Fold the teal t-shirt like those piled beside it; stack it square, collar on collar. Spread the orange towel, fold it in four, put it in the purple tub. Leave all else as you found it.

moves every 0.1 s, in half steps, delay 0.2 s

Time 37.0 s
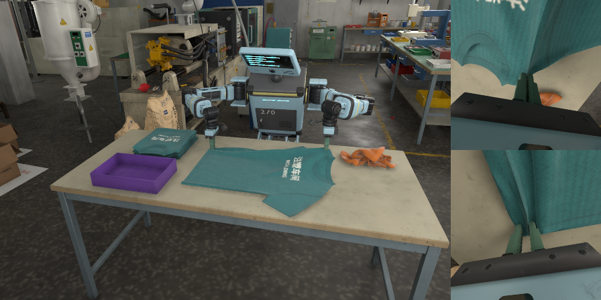C525 R477696673499600500473500404015e440636741 L623675615500600500527500596002e682633662

R498506500500500500497
hold
R498508500500500500495
hold
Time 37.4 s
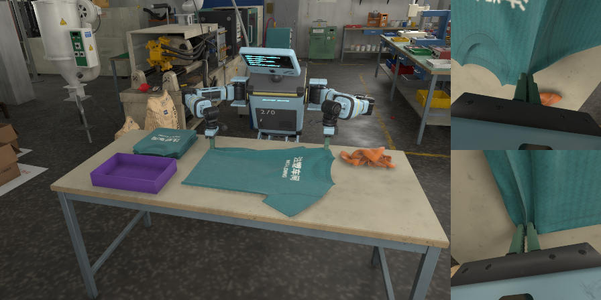C525 R477696673499600500473500404007e441636741 L623675615500600500527500596002e682633662

hold
hold
R498506500
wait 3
R498486498498502500500 L500494502
R496464498 L500490504498500500500e506488504
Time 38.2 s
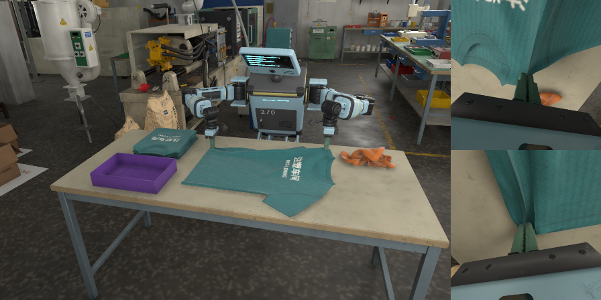C525 R477696673499600501473500404002e441636741 L623675615500600500527500596002e682633662

R498448498498500500500 L502486504
R498442498498500500500 L502482506496500502500
R498440498496500500500 L502482506
R498438498 L502480506
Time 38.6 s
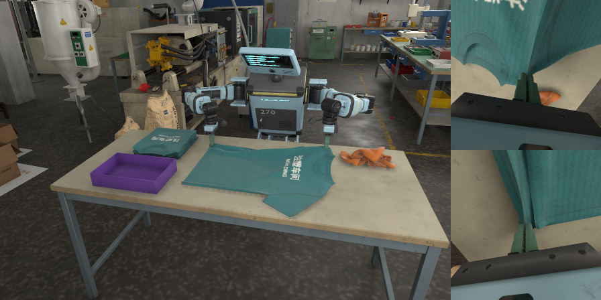C525 R476686672500600499473499404002e440632742 L623672616500600498527502596002e683631663

R500436498498500502500 L502476508498500500500
R500434498496500502500 L504474508496500500500
R498432500e502474504 L504472508496500502500
R496428500494502502500e502472506 L502470508494500502500
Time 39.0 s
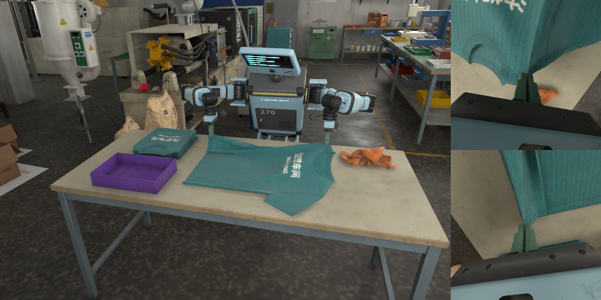C525 R476672672499600496473496404002e441628742 L624667617499600496527504596002e684629663

R498426498488500503500e501470510 L502468508492500502500
R498424498482500505500 L504464508490500503500
R498422498478500507500 L504458508488500503500
R498418498476500507500 L504454508486500503500
